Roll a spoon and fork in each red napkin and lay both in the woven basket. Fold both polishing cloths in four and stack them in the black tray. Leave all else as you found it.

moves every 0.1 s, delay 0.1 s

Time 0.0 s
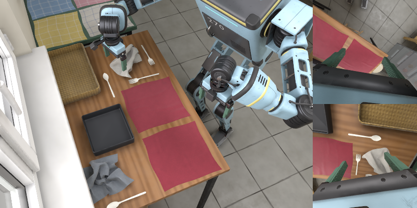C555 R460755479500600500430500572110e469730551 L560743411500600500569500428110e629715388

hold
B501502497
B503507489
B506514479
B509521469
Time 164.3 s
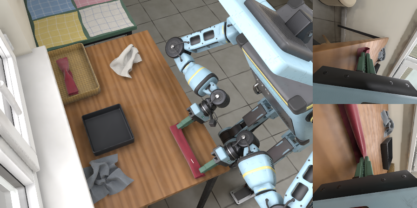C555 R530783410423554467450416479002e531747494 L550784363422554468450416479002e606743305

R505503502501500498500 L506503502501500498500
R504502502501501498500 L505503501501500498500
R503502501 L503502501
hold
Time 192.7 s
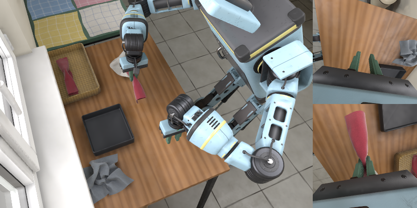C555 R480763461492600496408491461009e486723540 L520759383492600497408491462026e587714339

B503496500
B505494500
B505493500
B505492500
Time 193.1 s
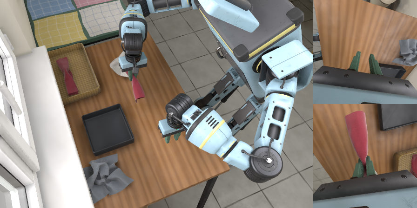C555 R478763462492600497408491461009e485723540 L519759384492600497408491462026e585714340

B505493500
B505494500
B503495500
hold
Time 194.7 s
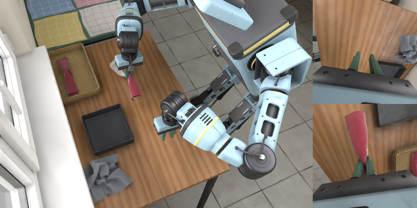C555 R474763464492600497408491461009e481723543 L515759386492600497408491462026e582714342

R491499507
R480497514500500501500
R469495521499500502500
R462495525499500502500
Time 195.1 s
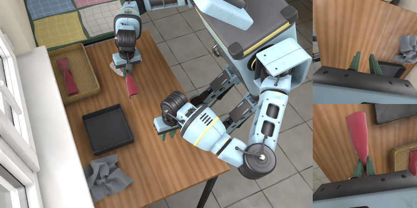C555 R471762467492600497408491461009e481722546 L515759386492600497408491462026e582714342

R458497526499500502500
R457497526499500503500
R457498525499500503500
R456500523
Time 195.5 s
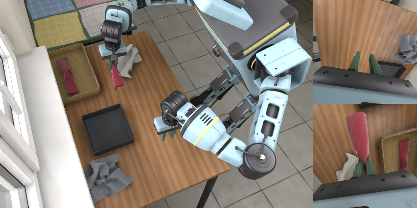C555 R453760478488599495409487461009e482720554 L515759386492600497408491462026e582714342

R455501522499501502500
R455502520
R454503519499500502500e498493497
R454504518
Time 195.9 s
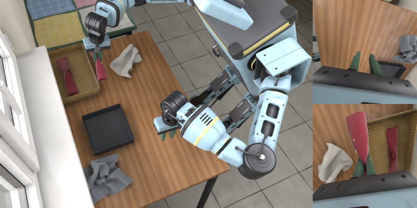C555 R434761487487599494409485462009e482718556 L515759386492600497408491462026e582714342

R462504515500500502500
R472503510500500502500
R485501505
hold
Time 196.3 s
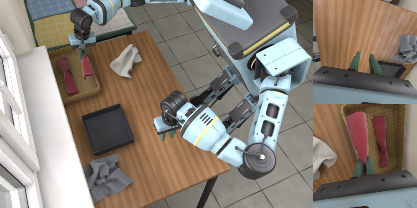C555 R418762494485599493409484462009e481716552 L515759386492600497408491462026e582714342

hold
hold
R500501500
hold
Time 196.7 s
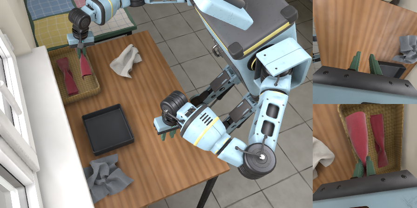C555 R416762494484599493409483462009e481716552 L515759386492600497408491462026e582714342

R500501499
hold
hold
hold
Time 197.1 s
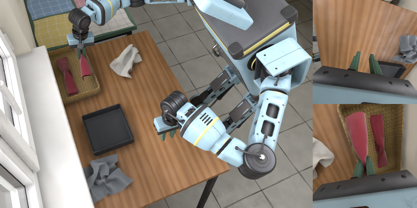C555 R416763494484599493409483462009e481716552 L515759386492600497408491462026e582714342

hold
hold
hold
hold
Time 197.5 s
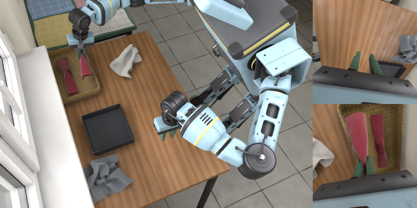C555 R416763494484599493409483462009e481716552 L515759386492600497408491462026e582714342

hold
hold
hold
hold
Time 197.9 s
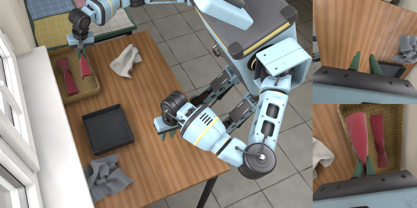C555 R416763494484599493409483462009e481716552 L515759386492600497408491462026e582714342

hold
hold
hold
hold
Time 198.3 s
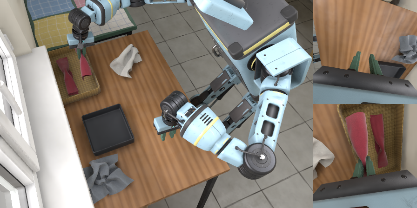C555 R416763494484599493409483462009e481716552 L515759386492600497408491462026e582714342

hold
hold
hold
hold
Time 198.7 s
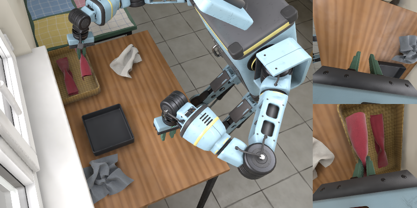C555 R416763494484599493409483462009e481716552 L515759386492600497408491462026e582714342

hold
hold
hold
hold
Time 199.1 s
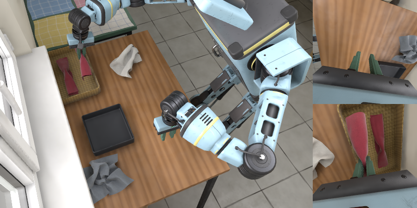C555 R416763494484599493409483462009e481716552 L515759386492600497408491462026e582714342

hold
hold
hold
hold
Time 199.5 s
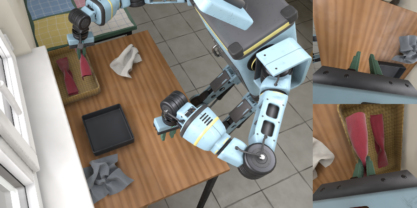C555 R416763494484599493409483462009e481716552 L515759386492600497408491462026e582714342

hold
hold
hold
hold
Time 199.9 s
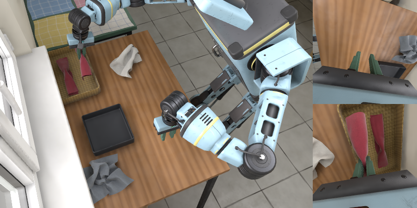C555 R416763494484599493409483462009e481716552 L515759386492600497408491462026e582714342

hold
hold
hold
hold
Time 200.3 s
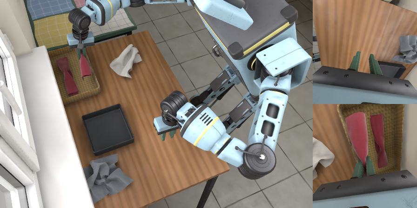C555 R416763494484599493409483462009e481716552 L515759386492600497408491462026e582714342

hold
hold
hold
hold
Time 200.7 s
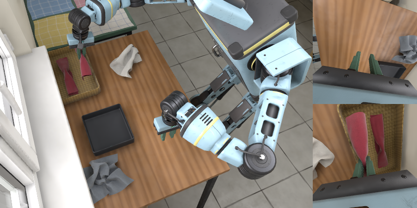C555 R416763494484599493409483462009e481716552 L515759386492600497408491462026e582714342

hold
hold
hold
hold
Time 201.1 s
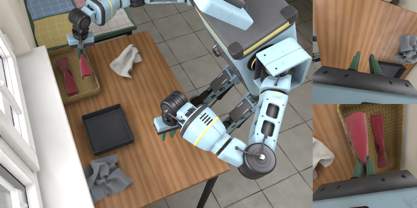C555 R416763494484599493409483462009e481716552 L515759386492600497408491462026e582714342

hold
hold
R500507499500500499500
R499515499501500497500
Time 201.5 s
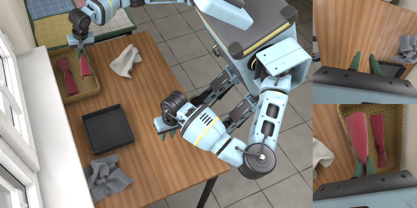C555 R416763494484599493409483462009e481716552 L515759386492600497408491462026e582714342

R498522500502500496500
R498525500502500496500
R499525500501500497500
R499522499
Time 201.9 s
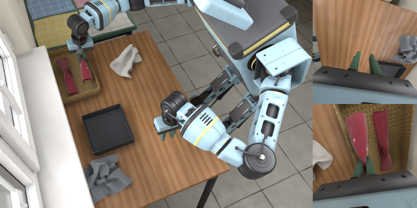C555 R416771494489599495408488462009e481719547 L515759386492600497408491462026e582714342

R499519500
R499516499500500501500
R496513498500500502500
R493511498499500502500
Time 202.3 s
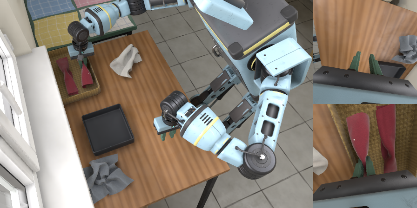C555 R415780493490599496408489461009e481723545 L515759386492600497408491462026e582714342

R491509497499500503500
R491509496499500503500
R491508495499500503500
R491508497499500503500
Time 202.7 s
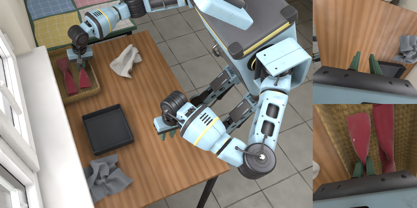C555 R412784492487599494409485461009e481724542 L515759386492600497408491462026e582714342

R492506497499500503500
R494504498499500503500
R497502499
hold
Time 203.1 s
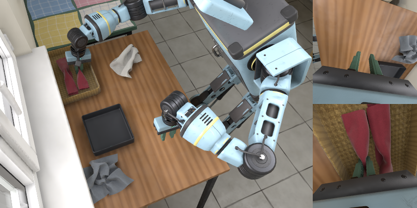C555 R409786491483598493410481462009e482725540 L515759386492600497408491462026e582714342

hold
hold
hold
hold
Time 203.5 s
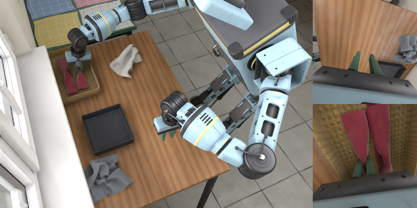C555 R409787491482598493410481462009e482726540 L515759386492600497408491462026e582714342

hold
hold
hold
hold
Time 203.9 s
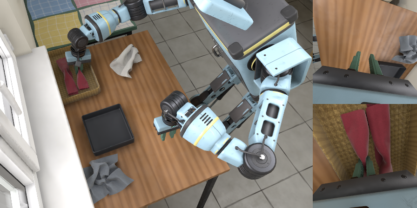C555 R409787491482598493410481462009e482726540 L515759386492600497408491462026e582714342

hold
hold
hold
hold
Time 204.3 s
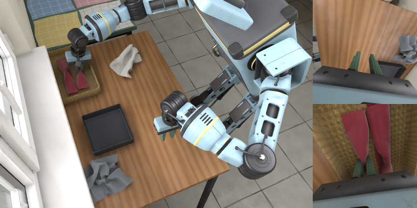C555 R409787491482598493410481462009e482726540 L515759386492600497408491462026e582714342

hold
hold
hold
hold
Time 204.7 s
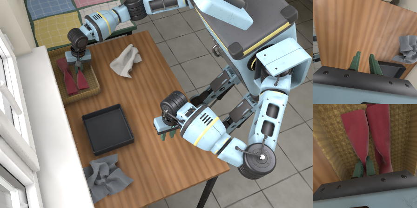C555 R409787491482598493410481462009e482726540 L515759386492600497408491462026e582714342

hold
hold
hold
hold
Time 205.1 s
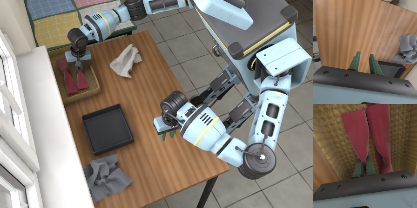C555 R409787491482598493410481462009e482726540 L515759386492600497408491462026e582714342

hold
hold
hold
hold
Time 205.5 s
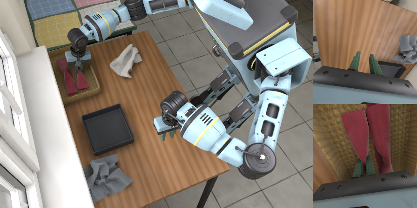C555 R409787491482598493410481462009e482726540 L515759386492600497408491462026e582714342

hold
hold
hold
hold
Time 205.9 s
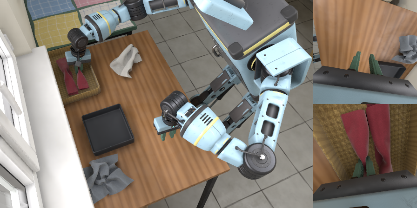C555 R409787491482598493410481462009e482726540 L515759386492600497408491462026e582714342

hold
hold
hold
hold
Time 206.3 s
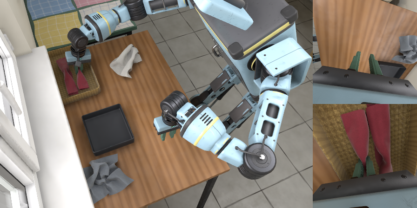C555 R409787491482598493410481462009e482726540 L515759386492600497408491462026e582714342

hold
hold
hold
hold
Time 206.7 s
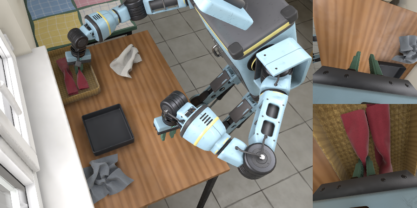C555 R409787491482598493410481462009e482726540 L515759386492600497408491462026e582714342

hold
hold
hold
hold
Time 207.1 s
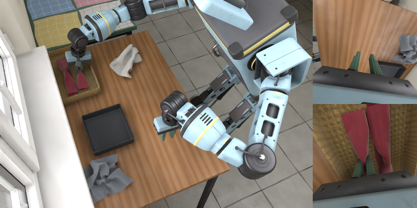C555 R409787491482598493410481462009e482726540 L515759386492600497408491462026e582714342

hold
hold
hold
hold
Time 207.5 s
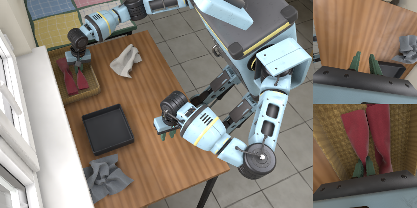C555 R409787491482598493410481462009e482726540 L515759386492600497408491462026e582714342

hold
hold
hold
hold
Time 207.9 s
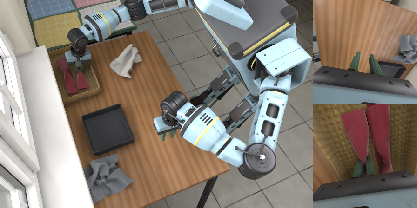C555 R409787491482598493410481462009e482726540 L515759386492600497408491462026e582714342

hold
hold
hold
hold
